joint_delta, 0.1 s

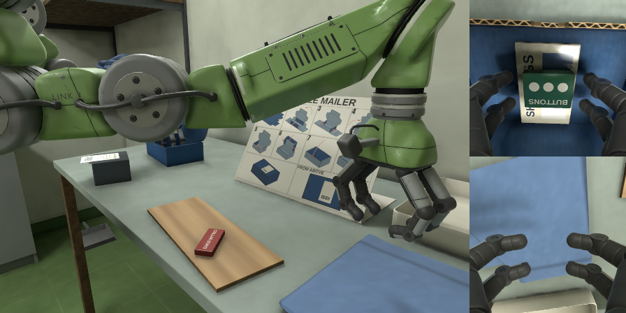R joints 30 4 76 30 56 -143 -64, 501 -439 931, 0 0 -100, 1 100 0, 40, tips 19 -28 130, 18 28 131, -18 28 131, -18 -28 131. L joints 36 30 35 30 140 118 17, 536 526 833, 0 0 -100, -4 100 0, 82, tips 18 49 147, 18 -49 147, -18 -49 147, -18 49 146. Torso joints 686. Base. Camera 136 -671 1141, 48 84 -27, 86 -50 -2

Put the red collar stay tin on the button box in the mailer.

R502499499501500501498501t500500500i500500500m500500500r500500500 L500495506502498504498501t500500500i500500500m500500500r500500500 B500500500
